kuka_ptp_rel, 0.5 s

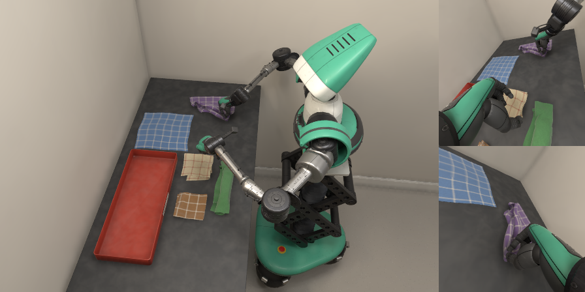R joints 61 60 -73 123 33 -96 103, 452 -247 888, 1 1 -100, 73 -69 0, 0, tips 14 39 124, 17 53 125, 7 45 65, -10 43 58, -21 41 53. L joints 80 60 -75 111 97 -57 3, 457 110 998, -19 -17 -97, -67 74 0, 28, tips 15 -17 124, 15 -77 126, 7 -43 74, -10 -40 66, -21 -39 60. Torso joints 277. Base. Camera 297 1192 2229, 9 -67 -74, -99 -12 0

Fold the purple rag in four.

R: PTP_REL {A1 0.88, A2 -12.92, A3 -1.23, A4 -5.01, A5 -1.28, A6 -9.81, A7 7.41}
L: PTP_REL {A1 -1.18, A2 3.66, A3 1.44, A4 -0.21, A5 3.89, A6 -1.01, A7 -6.07}
L: GRIP(28.3)
